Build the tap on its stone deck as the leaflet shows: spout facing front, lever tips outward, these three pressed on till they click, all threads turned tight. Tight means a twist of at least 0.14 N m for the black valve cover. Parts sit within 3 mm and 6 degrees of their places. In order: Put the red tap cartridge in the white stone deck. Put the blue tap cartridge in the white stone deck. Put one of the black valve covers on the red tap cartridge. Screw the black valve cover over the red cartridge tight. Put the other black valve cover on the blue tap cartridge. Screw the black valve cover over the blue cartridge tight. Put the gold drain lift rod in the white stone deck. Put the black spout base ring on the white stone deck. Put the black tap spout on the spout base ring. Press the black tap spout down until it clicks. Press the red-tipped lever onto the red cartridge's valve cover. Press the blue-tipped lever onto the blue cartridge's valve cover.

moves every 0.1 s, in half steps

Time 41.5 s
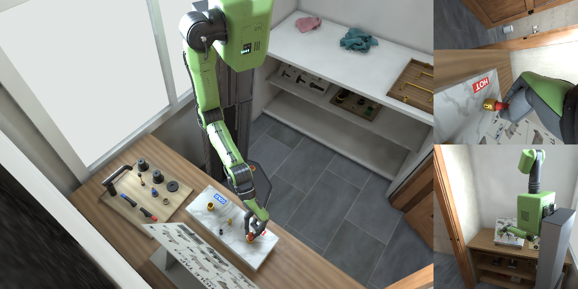C552 R524758346469574440591506460006t514532624i516561625m507545563r490543556e488711448

R498510500t502514496i502487496
Rt502515495i502486495
Rt503517494i503484494
Rt502513496i502487496
Rt500504499i500496499
Rt500499500i500501500
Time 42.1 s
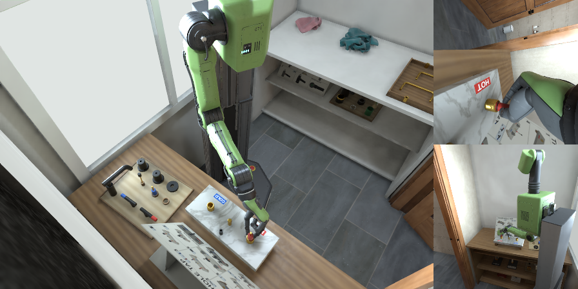C552 R524758346469574440591506460004t514534624i516560625m507545562r490543556e488711448

Rt500497500i500502500
Rt500496500i500503500
Rt500495500i500504500
Rt500492501i499509500m500499505r500498504
